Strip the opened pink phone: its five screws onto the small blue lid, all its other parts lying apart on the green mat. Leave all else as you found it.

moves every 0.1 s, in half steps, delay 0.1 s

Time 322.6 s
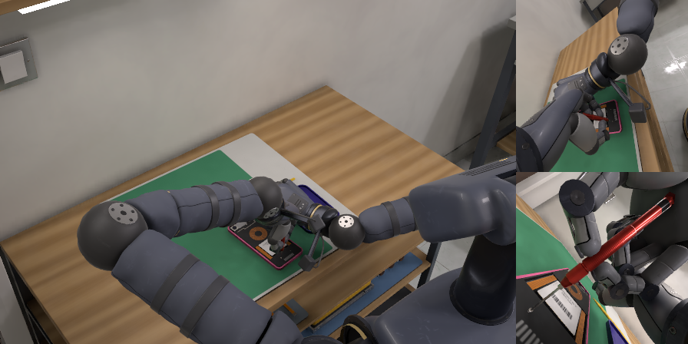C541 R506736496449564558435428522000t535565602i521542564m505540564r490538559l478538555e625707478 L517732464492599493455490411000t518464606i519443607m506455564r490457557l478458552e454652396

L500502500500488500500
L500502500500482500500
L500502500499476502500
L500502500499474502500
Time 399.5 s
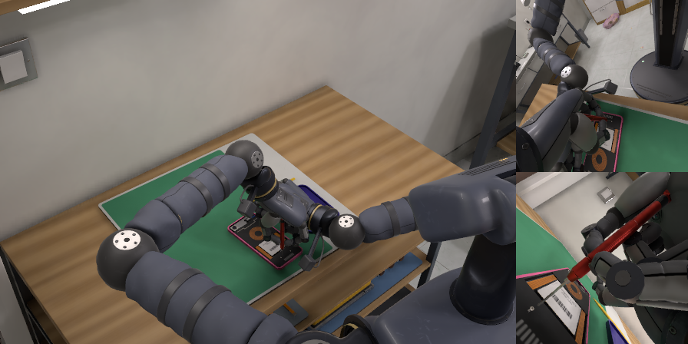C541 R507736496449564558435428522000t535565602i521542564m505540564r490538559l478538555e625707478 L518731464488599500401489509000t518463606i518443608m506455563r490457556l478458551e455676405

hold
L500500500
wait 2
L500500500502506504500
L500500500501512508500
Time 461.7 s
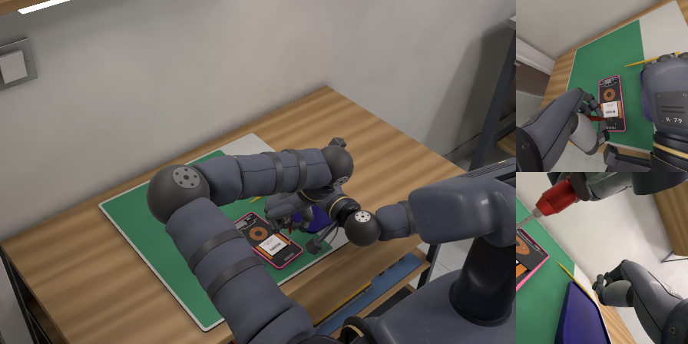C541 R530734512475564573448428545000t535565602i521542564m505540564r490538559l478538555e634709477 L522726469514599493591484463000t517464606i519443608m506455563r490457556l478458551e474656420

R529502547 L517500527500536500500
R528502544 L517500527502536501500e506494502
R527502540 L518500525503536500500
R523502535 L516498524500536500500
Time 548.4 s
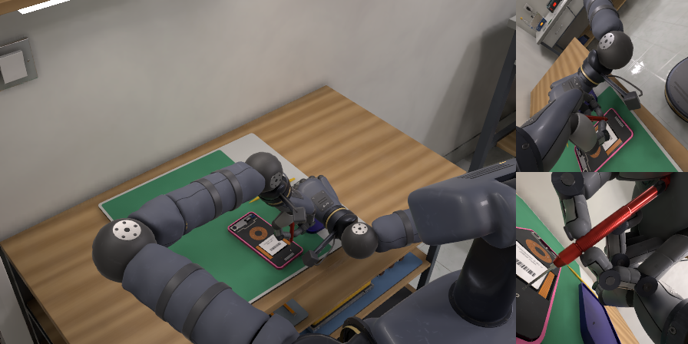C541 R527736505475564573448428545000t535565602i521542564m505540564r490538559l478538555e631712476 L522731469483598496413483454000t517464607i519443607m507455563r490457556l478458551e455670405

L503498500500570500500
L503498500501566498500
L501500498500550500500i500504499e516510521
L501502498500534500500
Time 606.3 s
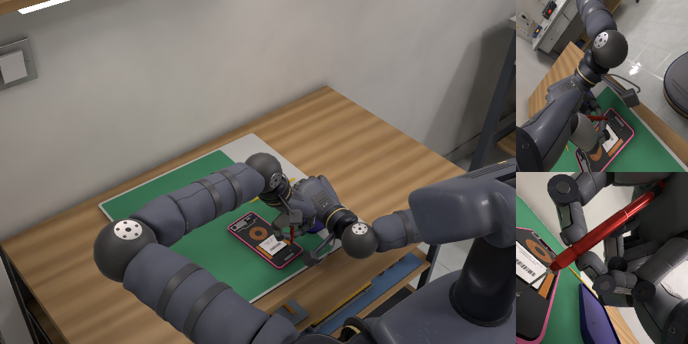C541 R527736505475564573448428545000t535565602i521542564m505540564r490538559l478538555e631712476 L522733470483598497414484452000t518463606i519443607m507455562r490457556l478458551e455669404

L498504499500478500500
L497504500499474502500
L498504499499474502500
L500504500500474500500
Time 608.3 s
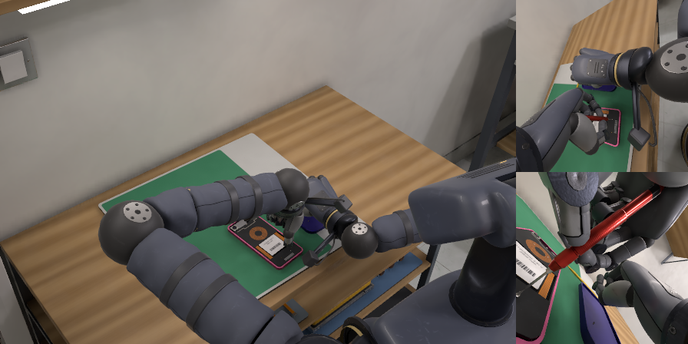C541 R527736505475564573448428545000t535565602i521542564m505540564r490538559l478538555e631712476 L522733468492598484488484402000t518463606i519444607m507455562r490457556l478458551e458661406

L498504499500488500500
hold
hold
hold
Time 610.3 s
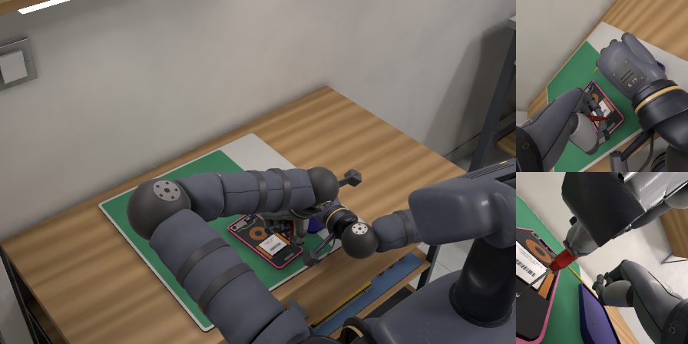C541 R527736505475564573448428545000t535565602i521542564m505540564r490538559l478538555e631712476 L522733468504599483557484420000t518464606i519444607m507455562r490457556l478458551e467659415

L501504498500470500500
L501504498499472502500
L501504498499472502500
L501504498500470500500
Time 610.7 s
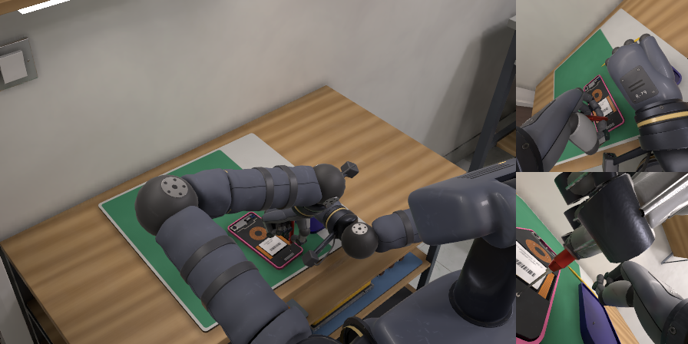C541 R527736505475564573448428545000t535565602i521542564m505540564r490538559l478538555e631712476 L522733467508598485573484434000t518464606i519444607m507455562r490457556l478458551e470659418

L501504498500470500500
L501504498498472499500
L502504501498472499500e514500511
L503504500500470500500
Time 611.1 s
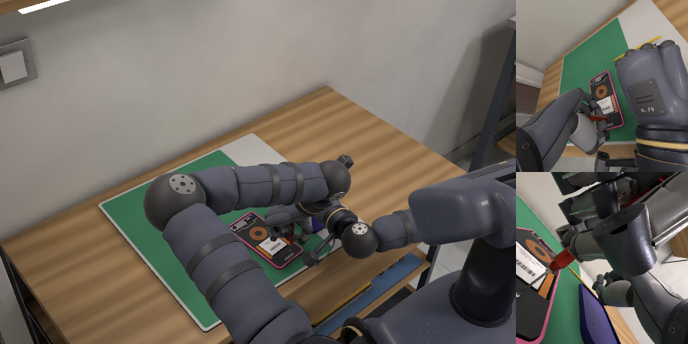C541 R527736505475564573448428545000t535565602i521542564m505540564r490538559l478538555e631712476 L522733467512598487586483451000t518464606i519444607m507455562r490457556l478458551e472660420

L503504500499470502500
L503504500499472502500
L501504498500472500500
L501504498498470499500
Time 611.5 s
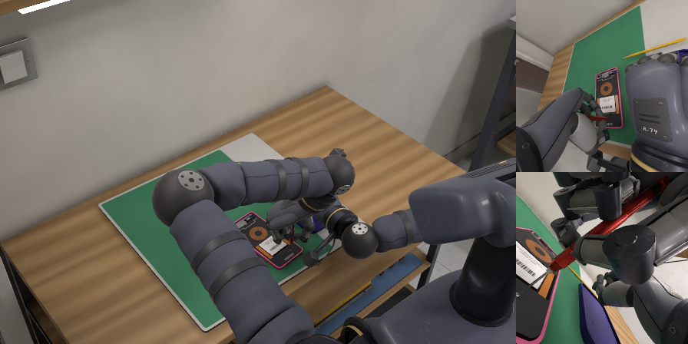C541 R527736505475564573448428545000t535565602i521542564m505540564r490538559l478538555e631712476 L523733467514599490594484471000t518464606i519444607m507455562r490457556l478458551e475660422

L502504501498470499500
L502504501500472500500
L503504500500472500500
L501504498498470499500e512500507
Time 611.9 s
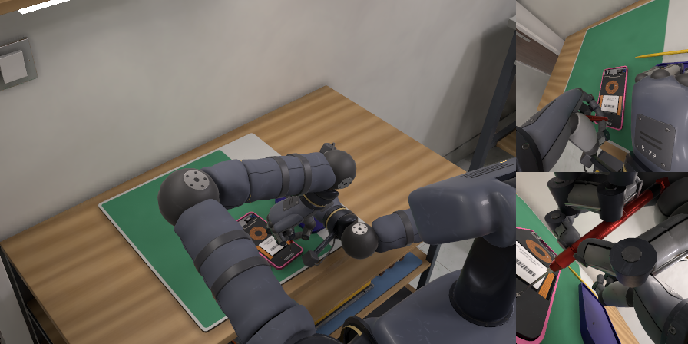C541 R527736505475564573448428545000t535565602i521542564m505540564r490538559l478538555e631712476 L523733467516598493598483492000t518464606i519444608m507455562r490457556l478458551e477661424

L501500498500472500500t500493497i501504498
L501498498500478500500
L503500500500486500500
hold
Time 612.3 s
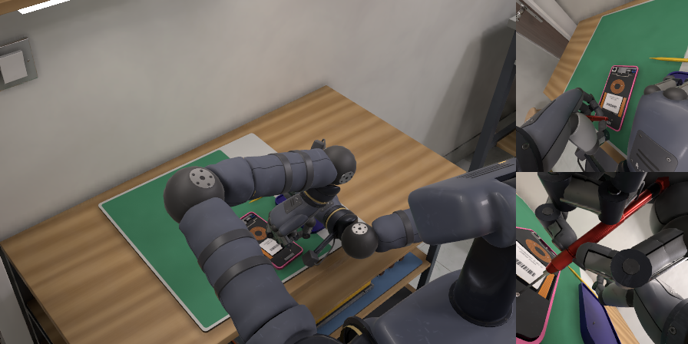C541 R527736505475564573448428545000t535565602i521542564m505540564r490538559l478538555e631712476 L523733467517598496598483512000t517463607i519443608m507455562r490457556l478458551e479662425

L500500500500498500500
hold
hold
hold
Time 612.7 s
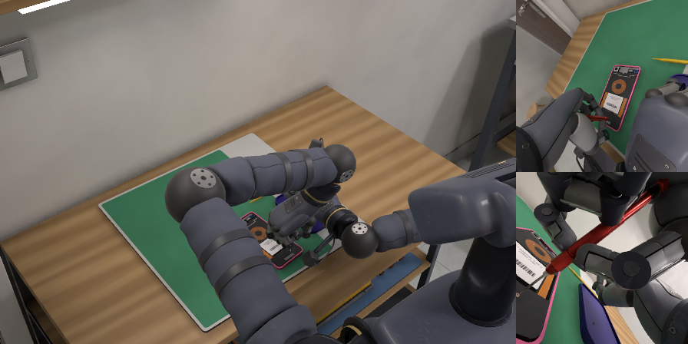C541 R527736505475564573448428545000t535565602i521542564m505540564r490538559l478538555e631712476 L523733467517598497597483515000t517463607i519443608m507455562r490457556l478458551e479662426

L500496500
L500494500
L500492500
L500492500
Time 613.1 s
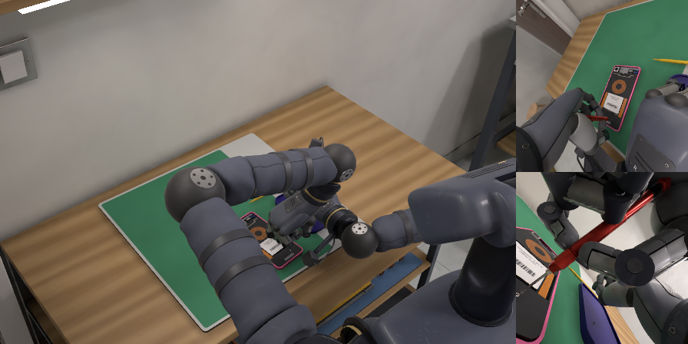C541 R527736505475564573448428545000t535565602i521542564m505540564r490538559l478538555e631712476 L523733467517598497597483515000t517463607i519443608m507455562r490457556l478458551e479662426

L500494500
L500494500
hold
hold
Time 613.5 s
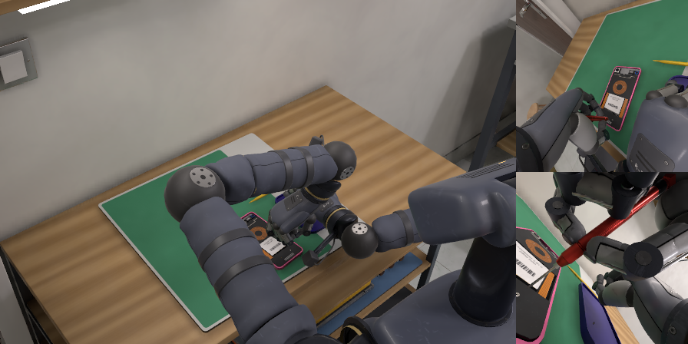C541 R527736505475564573448428545000t535565602i521542564m505540564r490538559l478538555e631712476 L523731467517598497597483515000t517463607i519443608m507455562r490457556l478458551e479661425

hold
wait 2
L498502499499514502500
L498502499497532500500
L497500500498554499500
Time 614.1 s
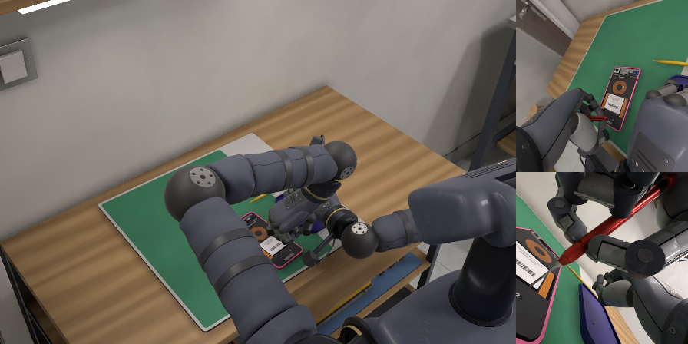C541 R527736505475564573448428545000t535565602i521542564m505540564r490538559l478538555e631712476 L523731467517598496598484511000t517463607i519443608m507455562r490457556l478458551e479661425

L499498502500572500500
L499498502500584500500e469486474
L499498502500594500500t502492495i501506497
L497498503500598500500t502491495
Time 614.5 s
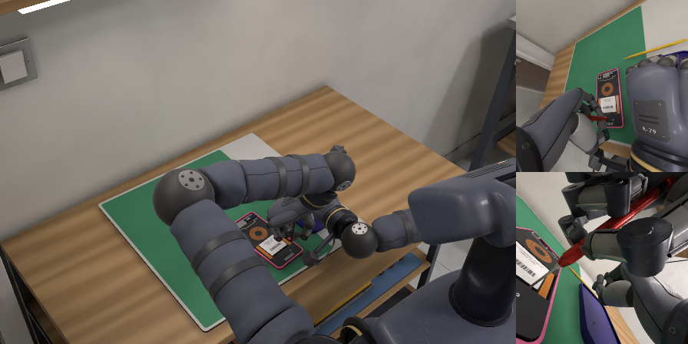C541 R527736505475564573448428545000t535565602i521542564m505540564r490538559l478538555e631712476 L523731467513598487591483462000t517463607i519443608m507455562r490457556l478458551e474659422

L497500503501598498500i501507497e452498458
L499500502501598498500
L502498501500598500500
L502500501500598500500i501507496e456514456
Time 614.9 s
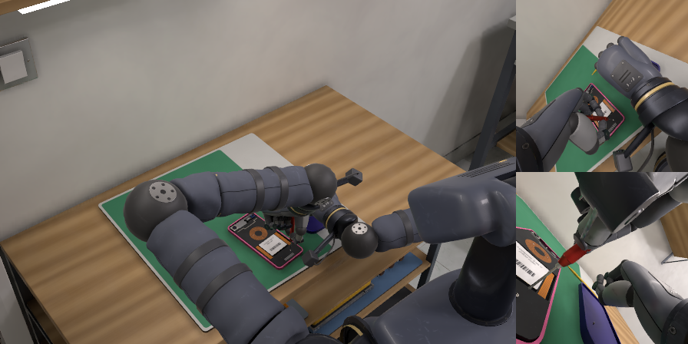C541 R527736505475564573448428545000t535565602i521542564m505540564r490538559l478538555e631712476 L522731468501598482541483410000t518463606i519443608m507455562r490457556l478458551e464659413

L500500503500598500500
L500500503500598500500
L502500501501596498500e479520478
L502500501501592498500
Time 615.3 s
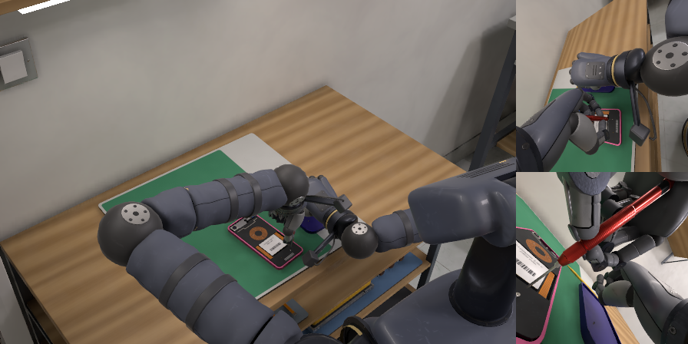C541 R527736505475564573448428545000t535565602i521542564m505540564r490538559l478538555e631712476 L522731469488598486470483406000t518463606i518443608m507455562r490457556l478458551e457663405

L503500503500590500500
L503500503500592500500
L503500500500594500500
L503500500500588500500
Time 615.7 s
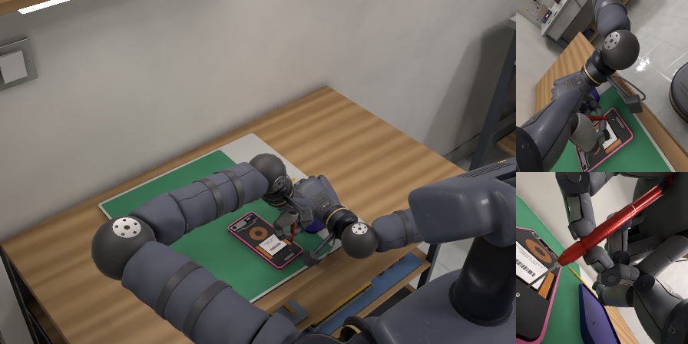C541 R527736505475564573448428545000t535565602i521542564m505540564r490538559l478538555e631712476 L522731469482598496417483447000t518463606i518443608m507455562r490457556l478458551e455668404

L503500500500578500500e516520524
L503500500500562500500
L500500500500544500500
L501502498500526500500t501494497i501504498
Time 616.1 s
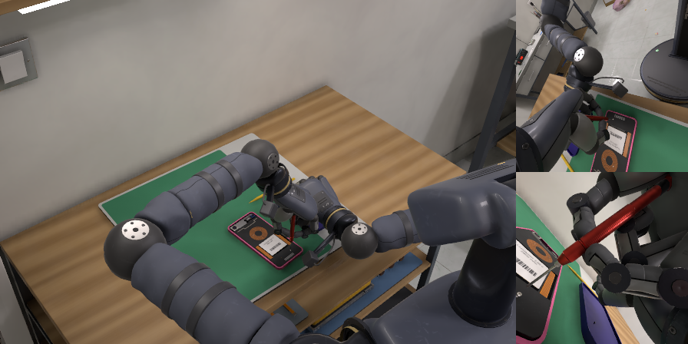C541 R527736505475564573448428545000t535565602i521542564m505540564r490538559l478538555e631712476 L523731470484598507401483501000t518463606i518443608m507455562r490457556l478458551e458674409

L501504498
L501504498
L500504500500498500500t501493496
L500502500500496500500
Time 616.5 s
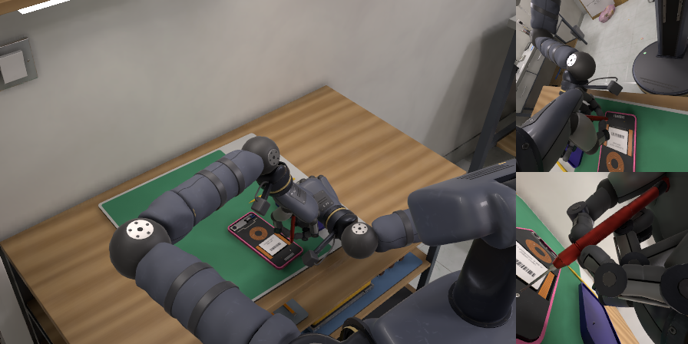C541 R527736505475564573448428545000t535565602i521542564m505540564r490538559l478538555e631712476 L523732470485598508402484512000t518463607i519443608m507455562r490457556l478458551e459676410

L500500500500492500500
L500500500500492500500
L500500500500494500500
L500500500500494500500
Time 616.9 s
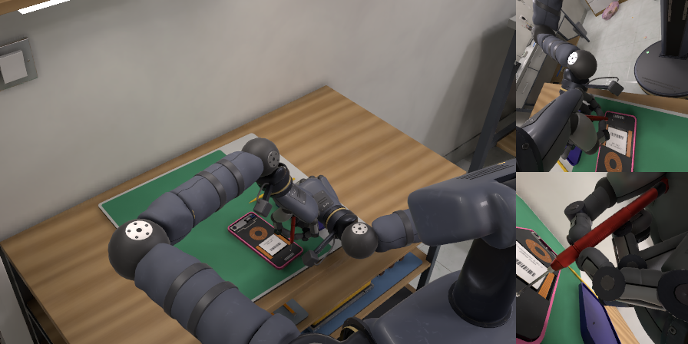C541 R527736505475564573448428545000t535565602i521542564m505540564r490538559l478538555e631712476 L523732470484598508402484508000t518463607i519443608m507455562r490457556l478458551e459675410

hold
hold
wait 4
L500500500500498500500
L499500502500496500500
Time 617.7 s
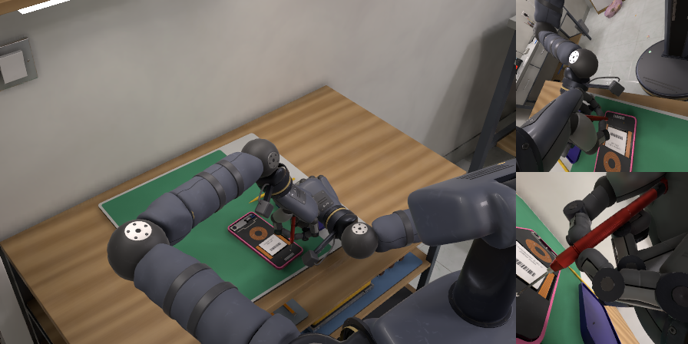C541 R527736505475564573448428545000t535565602i521542564m505540564r490538559l478538555e631712476 L523732470484598507401484505000t518463607i519443608m507455562r490457556l478458551e458675410

L499500502500494500500
L500500500500494500500
L500502500500494500500
L500502500500492500500
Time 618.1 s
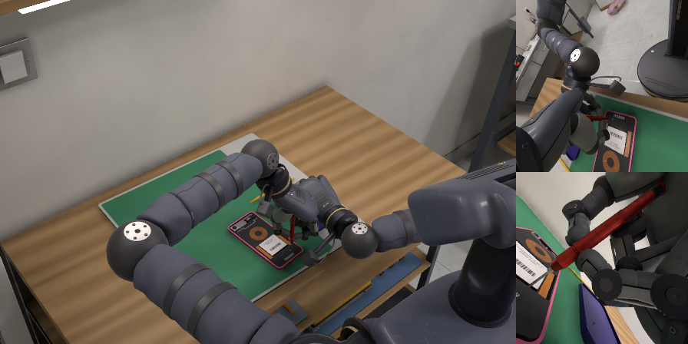C541 R527736505475564573448428545000t535565602i521542564m505540564r490538559l478538555e631712476 L523732470484598507401484502000t518463607i519443608m507455562r490457556l478458551e458675409

L500502500500490500500
L498502499500488500500
L497504500500488500500
L499504502500486500500i501506497
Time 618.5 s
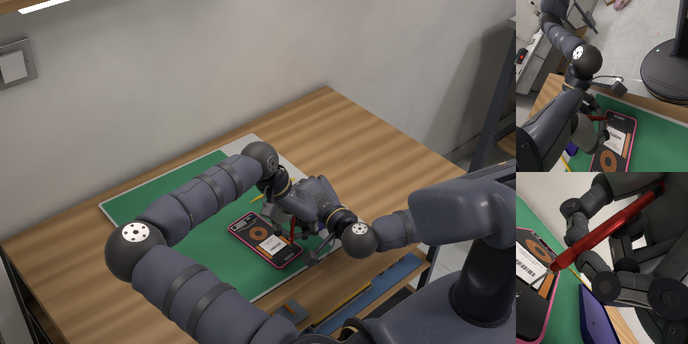C541 R527736505475564573448428545000t535565602i521542564m505540564r490538559l478538555e631712476 L523733470483598505402484494000t518463606i519443608m507455562r490457556l478458551e457675408

L500504500500484500500t501492496e495492493
L498504499500484500500t501491495i501507496
L498504499502480501500
L497504500500476500500
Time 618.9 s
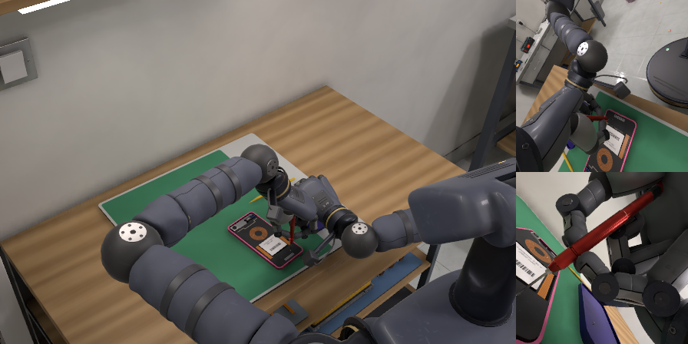C541 R527736505475564573448428545000t535565602i521542564m505540564r490538559l478538555e631712476 L523733470483598504403484483000t518463606i519443608m507455562r490457556l478458551e456674407

L497504500500476500500i501507497
L497504500500476500500
L498504499500476500500
L498504499500476500500e500486497
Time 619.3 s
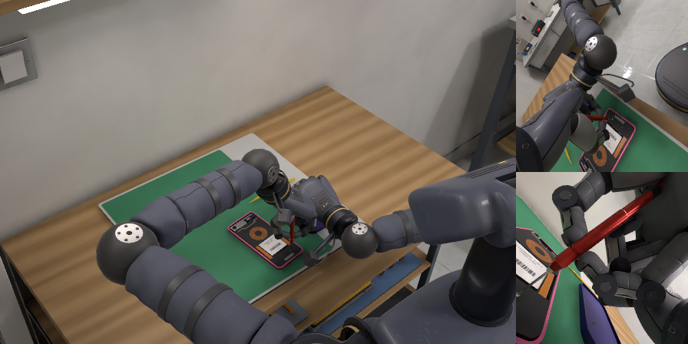C541 R527736505475564573448428545000t535565602i521542564m505540564r490538559l478538555e631712476 L522733470483598501407484466000t518463606i518443607m507455562r490457556l478458551e455672405

L498504499499482502500
L500504500500488500500
L500504500500494500500
hold
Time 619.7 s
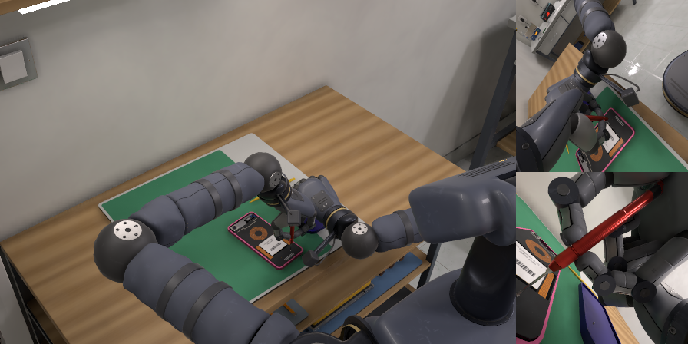C541 R527736505475564573448428545000t535565602i521542564m505540564r490538559l478538555e631712476 L522733470483598498413484454000t517463606i519443608m507455562r490457556l478458551e455670404

hold
L498504499500494500500
L497504500500488500500
L497504500499482502500
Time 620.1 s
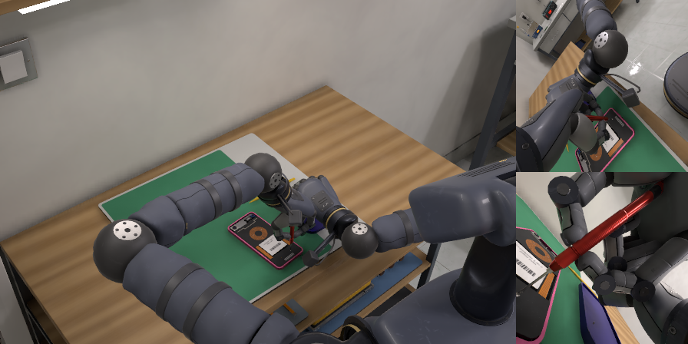C541 R527736505475564573448428545000t535565602i521542564m505540564r490538559l478538555e631712476 L522733470483599498414484451000t517463606i519443608m507455562r490457556l478458551e455670404

L498504499499478502500
L498504499500476500500
L498502499500474500500
L498502499500474500500e504486501
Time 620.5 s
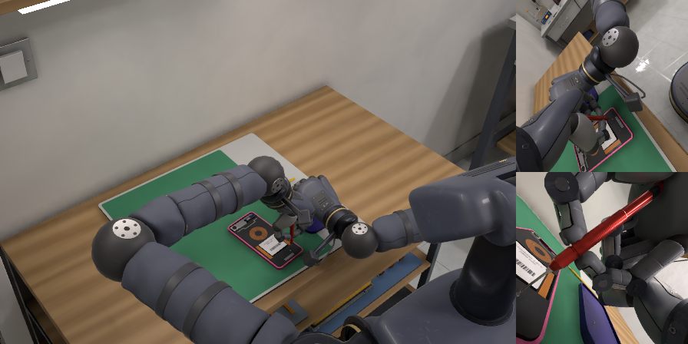C541 R527736505475564573448428545000t535565602i521542564m505540564r490538559l478538555e631712476 L522733469483598495423484439000t517463606i519443608m507455562r490457556l478458551e454668403

L498504499500474500500
L498504499500474500500
L498502499499474502500
L498504499499476502500
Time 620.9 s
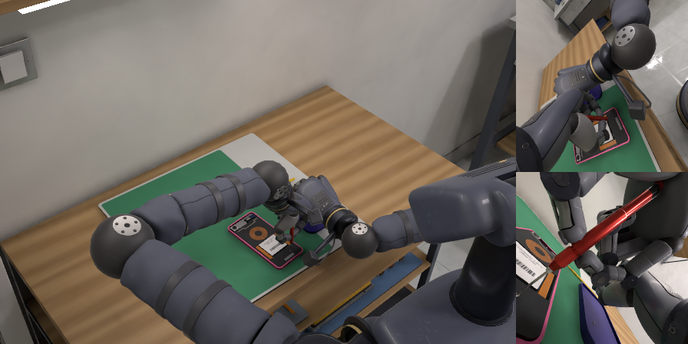C541 R527736505475564573448428545000t535565602i521542564m505540564r490538559l478538555e631712476 L522733469485599492436484424000t517463606i519443608m507455562r490457556l478458551e455666403

L500504500502476501500
L498502499500474500500
L498502499500474500500e507486504
L498504499500474500500
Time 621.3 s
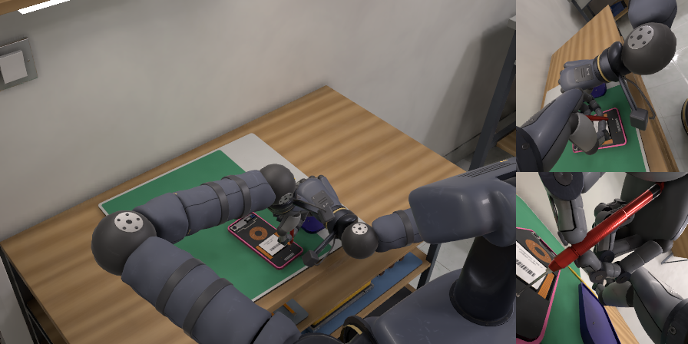C541 R527736505475564573448428545000t535565602i521542564m505540564r490538559l478538555e631712476 L522733469487598489452484414000t517463606i519443608m507455562r490457556l478458551e455664403

L498504499499474502500
L498502499499474502500
L501502498500474500500
L501504498500476500500
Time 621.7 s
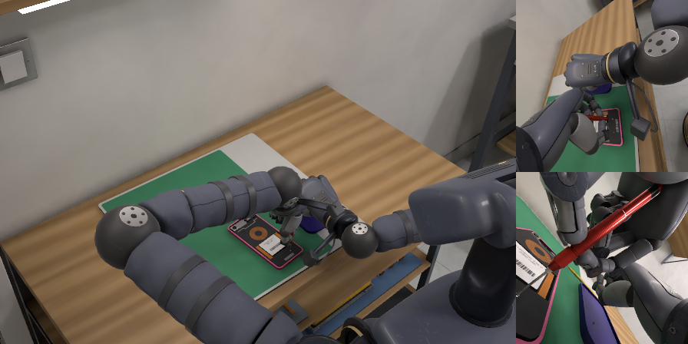C541 R527736505475564573448428545000t535565602i521542564m505540564r490538559l478538555e631712476 L521733469489598486470484406000t517463606i519443608m507455562r490457556l478458551e457662405

L498504499500476500500
L498502499499474502500
L500502500499476502500
L501504498500482500500
